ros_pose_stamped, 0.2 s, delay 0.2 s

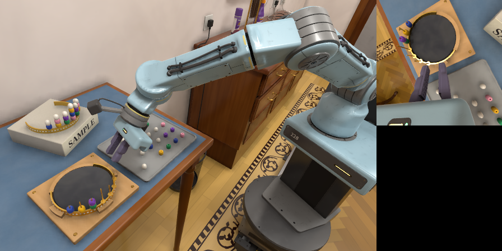R 792 -171 867, 61 5 -79, 9 -100 0, 20. Camera 905 257 1289, -49 -62 -61, -83 55 10
pose: {position: {x: 0.7920, y: -0.1709, z: 0.8671}, orientation: {x: -0.946, y: -0.041, z: -0.321, w: 0.014}}
gripper: {position: 0.0197}

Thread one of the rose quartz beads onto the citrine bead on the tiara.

pose: {position: {x: 0.7240, y: -0.2424, z: 0.8469}, orientation: {x: -0.943, y: 0.002, z: -0.333, w: -0.001}}
